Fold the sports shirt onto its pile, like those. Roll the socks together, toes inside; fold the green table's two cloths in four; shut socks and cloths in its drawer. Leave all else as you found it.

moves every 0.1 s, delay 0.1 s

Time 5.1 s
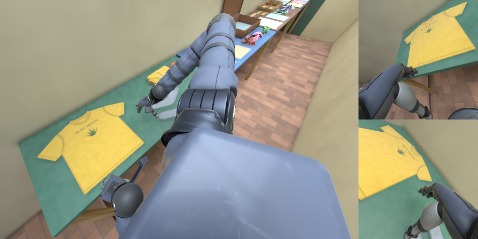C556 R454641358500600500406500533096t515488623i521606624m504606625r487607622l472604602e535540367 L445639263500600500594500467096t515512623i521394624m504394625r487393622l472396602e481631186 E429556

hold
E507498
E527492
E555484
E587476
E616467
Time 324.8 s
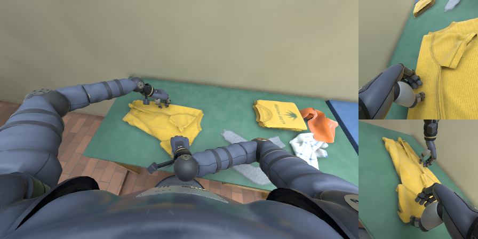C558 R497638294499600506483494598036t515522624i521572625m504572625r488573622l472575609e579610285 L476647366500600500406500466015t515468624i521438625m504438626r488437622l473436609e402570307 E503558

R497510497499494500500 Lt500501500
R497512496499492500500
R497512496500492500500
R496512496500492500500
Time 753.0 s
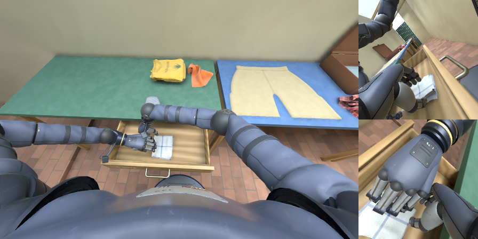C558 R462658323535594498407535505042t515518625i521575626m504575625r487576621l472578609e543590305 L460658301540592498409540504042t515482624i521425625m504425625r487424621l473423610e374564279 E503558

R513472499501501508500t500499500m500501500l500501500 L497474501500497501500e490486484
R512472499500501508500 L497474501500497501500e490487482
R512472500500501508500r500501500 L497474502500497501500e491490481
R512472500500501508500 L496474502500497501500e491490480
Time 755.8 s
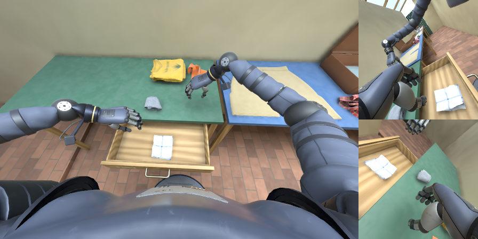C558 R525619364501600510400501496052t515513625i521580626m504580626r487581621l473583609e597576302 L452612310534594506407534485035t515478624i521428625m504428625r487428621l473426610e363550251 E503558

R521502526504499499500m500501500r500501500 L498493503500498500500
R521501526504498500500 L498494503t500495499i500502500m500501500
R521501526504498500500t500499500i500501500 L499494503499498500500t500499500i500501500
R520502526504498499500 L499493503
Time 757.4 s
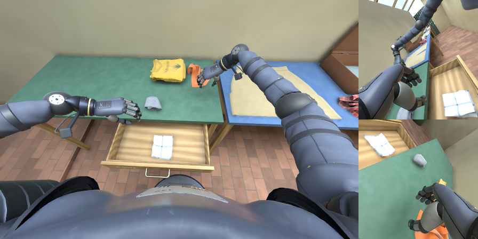C558 R541621385501598521400503492054t515512625i521582625m504581625r487582621l473584609e590573307 L454603315539591510411540478033t515477624i521429625m504429625r487428621l473426610e363549250 E503558

L514474520502490487500
L514472523502488486500
L513471525501486486500
L510473528500484486500
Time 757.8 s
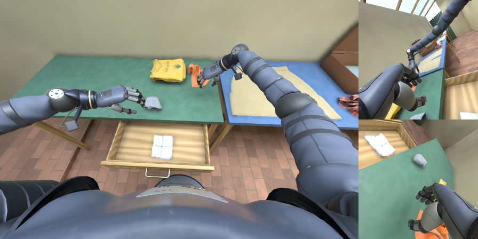C558 R541621385501598521400503492054t515512625i521582625m504581625r487582621l473584609e590573307 L461592324553583519424556467033t515477624i521429625m504429625r487428621l473426610e363549253 E503558

L506475529498482487500
L503479530495481488500
L500484528493481490500
L497491526490481492500
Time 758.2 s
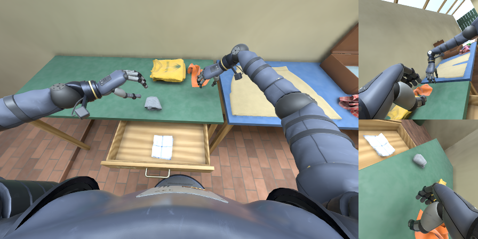C558 R541621385501598521400503492054t515512625i521582625m504581625r487582621l473584609e590573307 L464581337562573531447567448033t515477624i521429625m504429625r487428621l473426610e364549257 E503558

L495497522488481494500e503503508
L495503517486483497500e503504508
L496510510483486499500e503504509
L497514504481488500500e503505508
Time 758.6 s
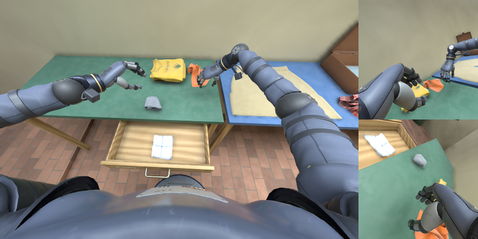C558 R541620385501598521400503492054t515512625i521582625m504581625r487582621l473584609e590572307 L462580347559573535469560426033t515477624i521429625m504429625r487428621l473426610e365550261 E503558

L499518497480490501500e503507508
L500520491480493502500e502507506
L502518487481496503500e502503507
L503516484482499503500e502503506
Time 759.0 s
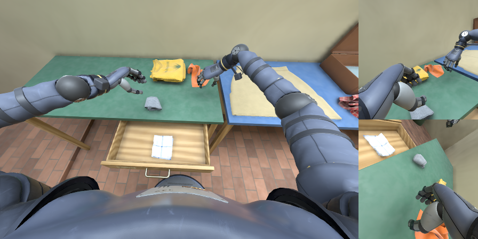C558 R541621385501598521400503492054t515512625i521582625m504581625r487582621l473584609e590573307 L461588345554582520481535408033t515477624i521429625m504429625r487428621l473426610e366553264 E503558

L504514483484500503500e503506506
L504513483485501502500
L504510484488502502500
L503506487491502502500
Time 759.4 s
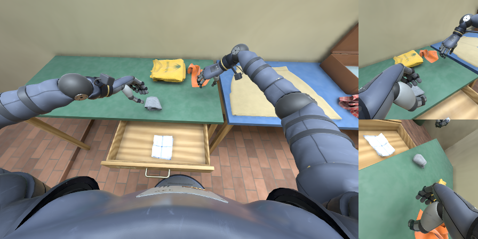C558 R541621385501598521400503492054t515512625i521582625m504581625r487582621l473584609e590573307 L462595337551586500481511402033t515477624i521429625m504429625r487428621l473426610e367555267 E503558

L502504490493502501500
L501502494
hold
hold
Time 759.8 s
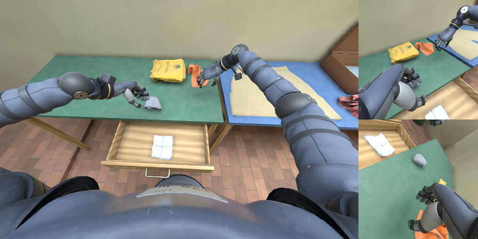C558 R541621385501598521400503492054t515512625i521582625m504581625r487582621l473584609e590573307 L463597333549586489478500402033t515477624i521429625m504429625r487428621l473426610e367554268 E503558

hold
B505500500
B518500500
B534500500
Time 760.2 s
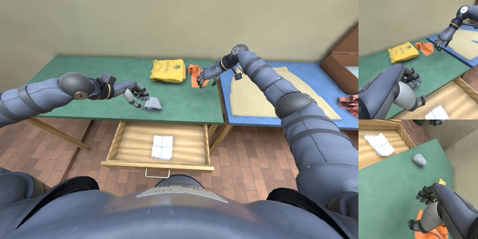C558 R541620386501598521400503492054t515512625i521582625m504581625r487582621l473584609e590573307 L463597333549587490478501402033t515477624i521429625m504429625r487428621l473426610e367555268 E503558

B545500500
L501503506 B550500500
B547500500
B536500500
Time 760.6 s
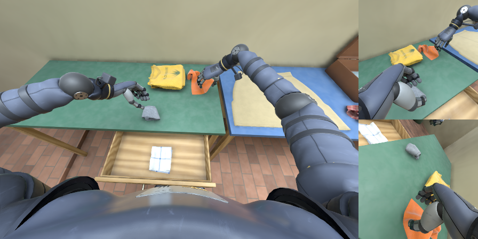C558 R541621385501598521400503492054t515512625i521582625m504581625r487582621l473584609e590573303 L463597332549586489478500402033t515477624i521429625m504429625r487428621l473426610e367554264 E503558

L500498496500500500500 B519500500
hold
hold
hold
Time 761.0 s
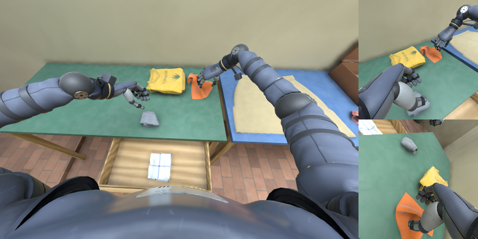C558 R541621385501598521400503492054t515512625i521582625m504581625r487582621l473584609e590573307 L463597333549586489478500402033t515477624i521429625m504429625r487428621l473426610e368555268 E503558

hold
hold
hold
hold
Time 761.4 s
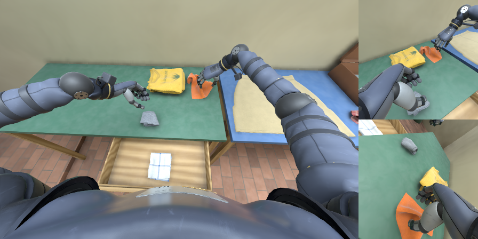C558 R541621385501598521400503492054t515512625i521582625m504581625r487582621l473584609e590573306 L463597333549586489478500402033t515477624i521429625m504429625r487428621l473426610e367554267 E503558

L500499498
hold
hold
R499506502500501501500t500501500i500499500
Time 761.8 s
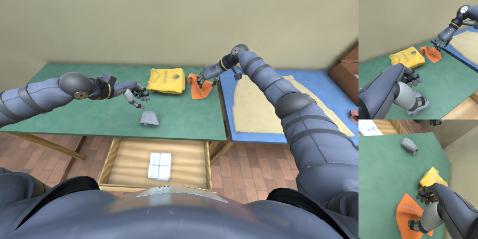C558 R541621385501598521400503492054t515512625i521582625m504581625r487582621l473584609e590573307 L463597333549586489478500402033t515477624i521429625m504429625r487428621l473426610e367554268 E503558

R499512504m500499500r500499500l500499500
R498515504501502501500
R498515505501502502500
R499515505501502502500
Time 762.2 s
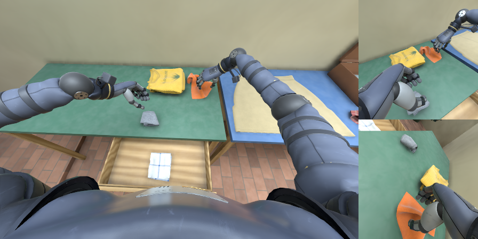C558 R541626387500598522400501494053t515513625i521581626m504581625r487581621l473583609e588574307 L463597333549586489478500402033t515477624i521429625m504429625r487428621l473426610e367554268 E503558

R498514505501502501500r500499500l500499500
R498514505501502501500t500505500i500497500m500498500
R498515504501502501500t500502500i500499500m500499500
R498515505502502502500t500504500i500497500m500498500
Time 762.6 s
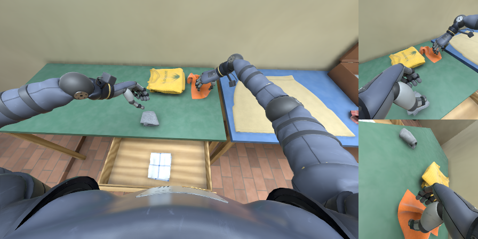C558 R540632389498597522400499497050t515515625i521579626m504580626r487581621l473582609e585577307 L463597333549586489478500402033t515477624i521429625m504429625r487428621l473426610e367554268 E503558

R498514505t500499500i499500500m501500500
R500513504
R500512502i500501500
R500512502
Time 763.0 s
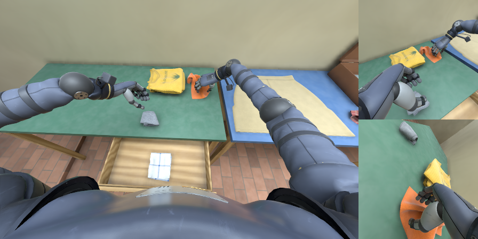C558 R539638391497597524400498498049t515515625i521579626m504579626r487580621l473582609e581579308 L463597333549586489478500402033t515477624i521429625m504429625r487428621l473426610e367554268 E503558

R500512502
R500511502
R500510502
R500506502
